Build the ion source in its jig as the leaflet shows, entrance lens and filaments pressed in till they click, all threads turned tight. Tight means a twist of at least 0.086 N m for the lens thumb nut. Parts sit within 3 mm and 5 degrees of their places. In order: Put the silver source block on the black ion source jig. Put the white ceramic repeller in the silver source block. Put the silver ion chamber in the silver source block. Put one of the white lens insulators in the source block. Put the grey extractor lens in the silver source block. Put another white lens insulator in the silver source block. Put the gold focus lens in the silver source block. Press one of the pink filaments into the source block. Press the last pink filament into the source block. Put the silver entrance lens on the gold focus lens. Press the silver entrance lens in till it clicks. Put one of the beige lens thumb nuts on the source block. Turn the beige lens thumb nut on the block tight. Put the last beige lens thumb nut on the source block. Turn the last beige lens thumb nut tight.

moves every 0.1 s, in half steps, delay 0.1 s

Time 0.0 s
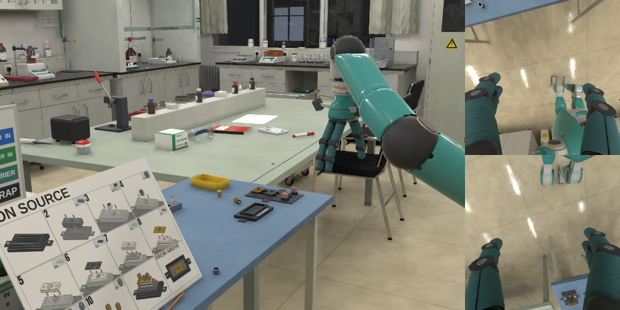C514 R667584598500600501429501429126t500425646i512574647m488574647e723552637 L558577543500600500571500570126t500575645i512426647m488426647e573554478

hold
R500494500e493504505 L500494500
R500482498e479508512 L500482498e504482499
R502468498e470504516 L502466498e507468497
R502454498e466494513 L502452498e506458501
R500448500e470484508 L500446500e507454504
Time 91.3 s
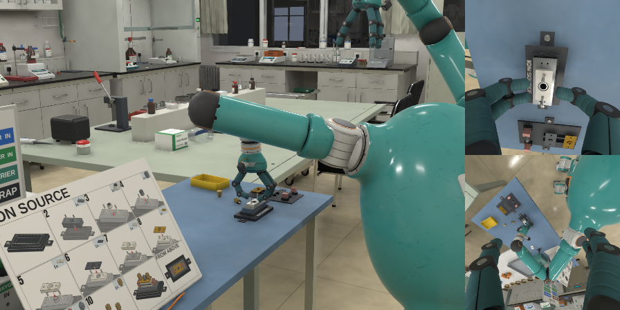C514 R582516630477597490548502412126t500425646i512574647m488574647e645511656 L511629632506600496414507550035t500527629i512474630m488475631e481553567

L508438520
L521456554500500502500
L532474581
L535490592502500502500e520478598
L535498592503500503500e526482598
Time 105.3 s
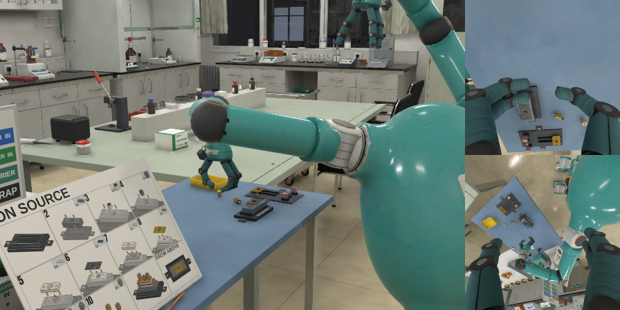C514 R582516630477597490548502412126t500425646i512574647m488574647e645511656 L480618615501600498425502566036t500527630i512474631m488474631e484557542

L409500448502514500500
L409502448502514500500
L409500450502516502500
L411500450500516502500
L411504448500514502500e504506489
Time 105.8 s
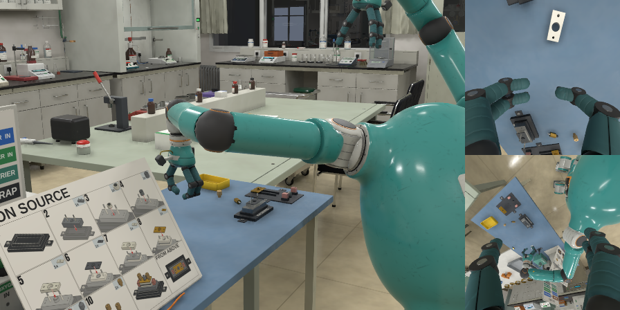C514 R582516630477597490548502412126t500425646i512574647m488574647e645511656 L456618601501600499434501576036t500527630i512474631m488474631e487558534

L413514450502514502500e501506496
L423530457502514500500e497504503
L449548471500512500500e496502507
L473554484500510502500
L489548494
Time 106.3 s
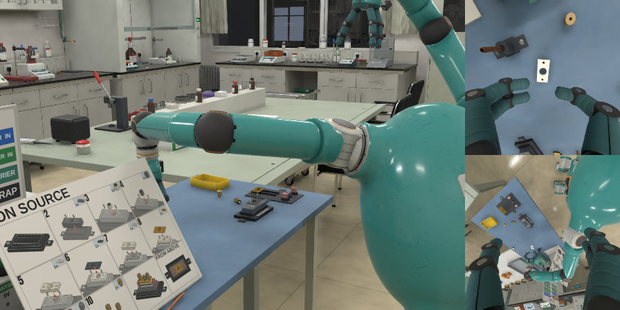C514 R582516630477597490548502412126t500425646i512574647m488574647e645511656 L439627591501600500443501582036t500527630i512474631m488474631e487560535

L498530498502502502500
L500514500
hold
hold
hold
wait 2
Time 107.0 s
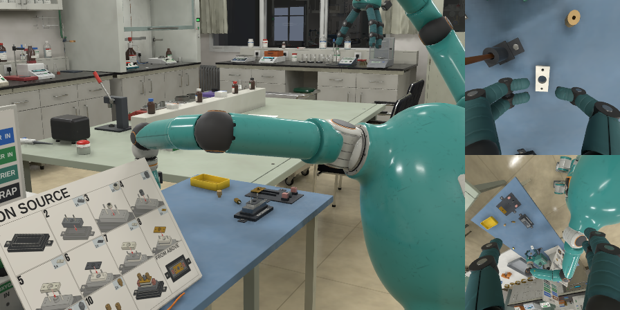C514 R582516630477597490548502412126t500425646i512574647m488574647e645511656 L439632591500600500444499583036t500527630i512474631m488474631e487559535

hold
L500518500
L500534500498500500500
L500538500
L500534500
L500526500
L500518498
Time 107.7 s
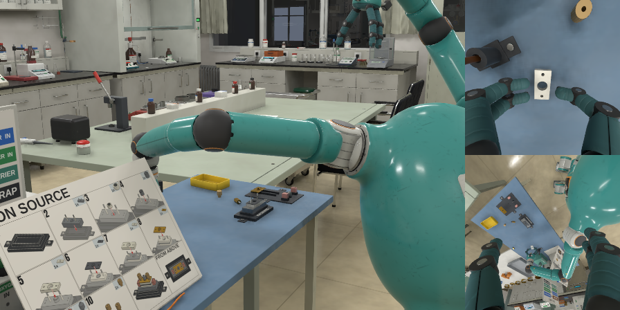C514 R582516630477597490548502412126t500425646i512574647m488574647e645511656 L439640591500600500444500583036t500527630i512474631m488474631e485559538

L500510500
hold
hold
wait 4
Lt500494500i500506500m500505500
hold
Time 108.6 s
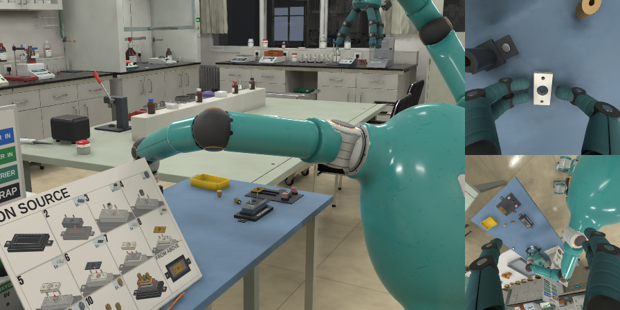C514 R582516630477597490548502412126t500425646i512574647m488574647e645511656 L439641591500600500444500583034t500526630i512475631m488475631e485559538

Lm500505500
Lt500497500i500506500m500505500
Li500506500m500505500
Lt500498500m500505500
Lt500502500i500500499m500505500
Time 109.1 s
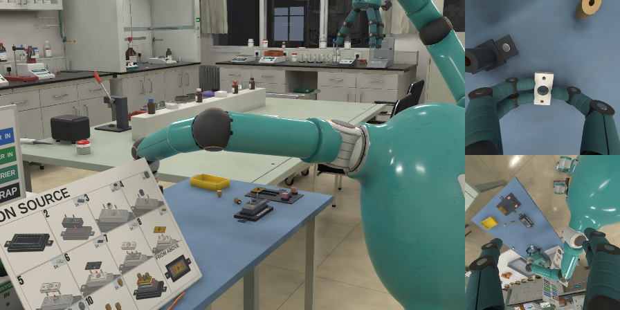C514 R582516630477597490548502412126t500425646i512574647m488574647e645511656 L439641591500600500444500583021t500521630i512483632m488482631e485559538

Lt500500499i500502499m500501499
Lt500498498i500503498m500502498
Lt500497498
Lt500496499i500504499m500502499
hold
Lm500501500
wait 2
L504492501500506500500
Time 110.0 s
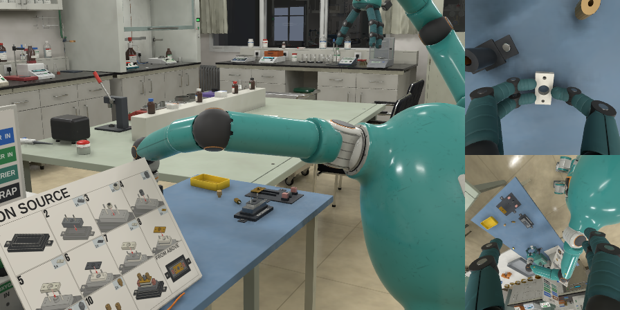C514 R582516630477597490548502412126t500425646i512574647m488574647e645511656 L439641591500600500444500583020t500521629i512484631m488484630e485559538

L507482504500512500500
L520480512500524500500t500496498i500505498m500503499e505506487
L533484519500536500500e502508490
L542486523500544500500t500495497i500506497e504504489
L545486526500548498500e504502491
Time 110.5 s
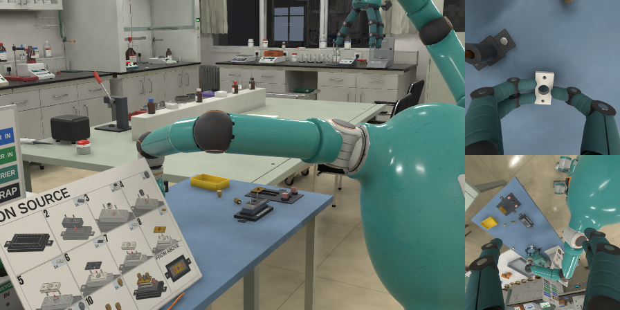C514 R582516630477597490548502412126t500425646i512574647m488574647e645511656 L444637594500600500463500593020t500521630i512484631m488484630e486560535

L545488526500548498500
L547488527500550500500
L549488527500550500500
L547486527500550498500
L547488527500550498500
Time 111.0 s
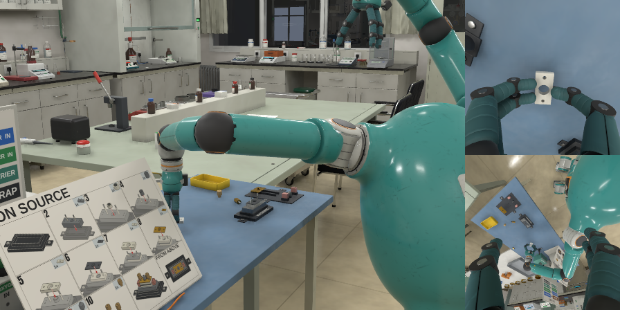C514 R582516630477597490548502412126t500425646i512574647m488574647e645511656 L457634601500600500508500600020t500521629i512484631m488484630e487560535

L547488527500550500500
L547488527500548500500e496502507
L547488529500548500500e494506511
L547488529500550498500
L547488527500550498500
